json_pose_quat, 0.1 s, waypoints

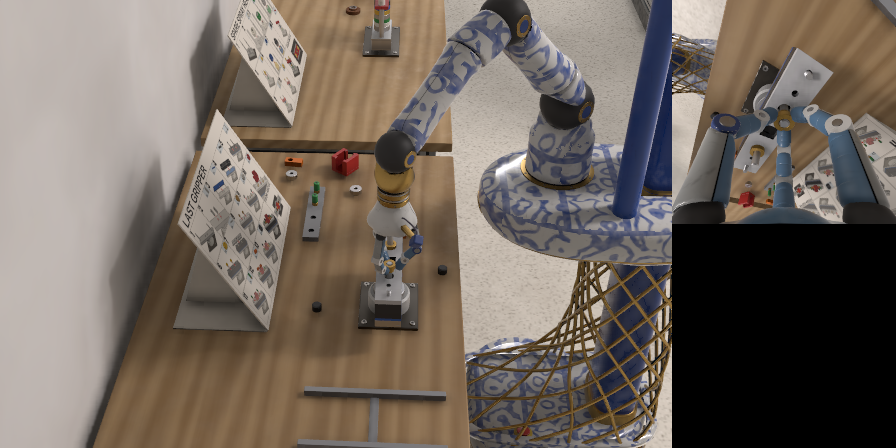R 421 368 1004, 2 0 -100, 100 0 2, 18, tips 0 -17 146, 15 9 146, -15 9 146. Base. Camera 408 1770 2142, 7 -80 -60, -100 -7 -2
{"arm": {"position": [0.421, 0.368, 1.004], "rotation": [0.007, 0.707, 0.707, 0.008], "gripper": 0.018, "thumb": [0.000, -0.017, 0.146], "index": [0.015, 0.009, 0.146], "middle": [-0.015, 0.009, 0.146]}, "base": [0.000, 0.000, 0.000]}

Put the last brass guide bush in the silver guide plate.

{"arm": {"position": [0.422, 0.368, 0.993], "rotation": [0.005, 0.707, 0.707, 0.002], "gripper": 0.004, "thumb": [0.000, 0.000, 0.137], "index": [-0.007, -0.004, 0.132], "middle": [0.008, -0.004, 0.132]}}
